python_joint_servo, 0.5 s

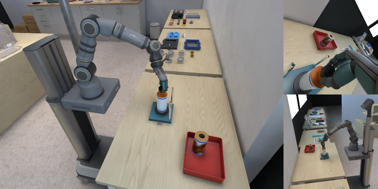R joints -9 15 2 103 -43 57 95, 506 -9 187, 0 1 -100, 49 -87 -1, 32, tips 13 17 104, 19 61 105, 3 62 105. Torso joints 579. Base. Camera 590 -702 708, -22 75 -63, 97 23 -6
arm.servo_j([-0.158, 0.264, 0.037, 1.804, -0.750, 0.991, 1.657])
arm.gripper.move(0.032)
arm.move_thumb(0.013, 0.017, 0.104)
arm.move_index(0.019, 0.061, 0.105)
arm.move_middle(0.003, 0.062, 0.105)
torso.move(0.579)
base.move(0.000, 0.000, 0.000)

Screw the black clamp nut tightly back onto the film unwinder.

arm.servo_j([-0.207, 0.712, -0.080, 1.135, -0.403, 1.759, 2.357])
arm.gripper.move(0.017)
arm.move_thumb(0.016, 0.049, 0.092)
arm.move_index(0.017, 0.040, 0.098)
arm.move_middle(0.004, 0.049, 0.101)
